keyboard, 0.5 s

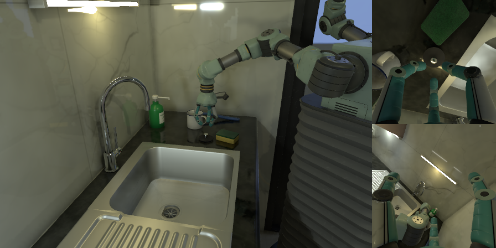R 396 -110 1066, -97 7 -24, -24 -4 97, 142, tips 0 -82 147, 71 41 147, -71 41 147. L 86 492 1119, 0 100 0, 65 0 -76, 37, tips 0 27 147, 23 -14 147, -23 -13 146. Camera 1434, -1 41 91, 100 2 0

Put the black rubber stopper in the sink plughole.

L> a3 f50 s1 x1
